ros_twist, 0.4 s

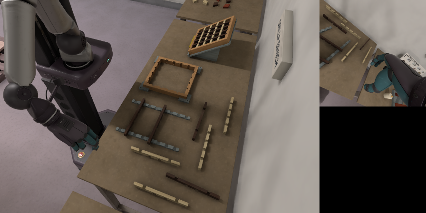R 330 -357 1066, 0 0 -100, 100 0 0, 65, tips 15 6 124, 24 85 126, 6 88 125, -10 40 66, -22 39 59. Base. Camera 680 -572 1697, -21 56 -80, 93 36 0

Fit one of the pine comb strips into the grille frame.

twist: {linear: {x: 0.213, y: 0.138, z: -0.104}, angular: {x: 0.01, y: 0.01, z: 0.02}}
gripper: {position: 0.035}
thumb: {thumb_x: 0.000, thumb_y: 0.027, thumb_z: 0.000}
index: {index_x: 0.000, index_y: -0.016, index_z: 0.000}
middle: {middle_x: 0.001, middle_y: -0.032, middle_z: 0.000}
ring: {ring_x: 0.000, ring_y: 0.000, ring_z: 0.000}
little: {little_x: 0.000, little_y: 0.000, little_z: 0.000}
cmd_vel: {linear: {x: 0.000, y: 0.000}, angular: {z: 0.000}}
